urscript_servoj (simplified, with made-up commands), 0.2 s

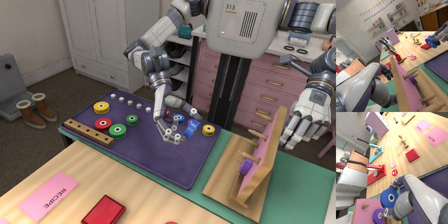R joints 52 25 -47 90 55 -51 103, 671 7 165, 11 95 -28, 84 -24 -49, 51, tips 15 12 124, 24 78 125, 6 79 125, -10 42 56, -22 42 51. L joints 110 63 -119 119 40 -43 81, 587 237 162, 28 -15 -95, -96 4 -29, 46, tips 15 -16 124, 24 -77 125, 7 -77 125, -10 -40 66, -21 -39 59. Torso joints 645. Base. Camera 1086 122 535, -73 -31 -60, -43 90 6
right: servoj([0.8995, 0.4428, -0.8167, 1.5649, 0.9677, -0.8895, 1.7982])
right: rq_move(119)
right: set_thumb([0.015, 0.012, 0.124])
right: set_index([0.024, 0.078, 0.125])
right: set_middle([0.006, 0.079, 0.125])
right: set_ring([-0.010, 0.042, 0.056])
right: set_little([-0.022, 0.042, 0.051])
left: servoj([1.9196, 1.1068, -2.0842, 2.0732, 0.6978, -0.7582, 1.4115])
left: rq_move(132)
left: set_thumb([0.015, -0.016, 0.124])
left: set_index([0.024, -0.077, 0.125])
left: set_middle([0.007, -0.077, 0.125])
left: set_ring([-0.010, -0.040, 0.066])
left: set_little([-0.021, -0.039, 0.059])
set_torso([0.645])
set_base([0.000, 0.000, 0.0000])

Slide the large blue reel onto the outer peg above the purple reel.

right: servoj([0.8774, 0.3343, -0.8214, 1.4865, 0.9644, -0.7452, 1.7790])
right: rq_move(158)
right: set_thumb([0.016, 0.024, 0.123])
right: set_index([0.024, 0.072, 0.125])
right: set_middle([0.006, 0.073, 0.124])
right: set_ring([-0.010, 0.042, 0.057])
right: set_little([-0.021, 0.042, 0.051])
left: servoj([1.9193, 1.1074, -2.0843, 2.0729, 0.6976, -0.7565, 1.4109])
left: rq_move(133)
left: set_thumb([0.015, -0.015, 0.125])
left: set_index([0.024, -0.078, 0.126])
set_base([0.000, 0.000, -0.0003])
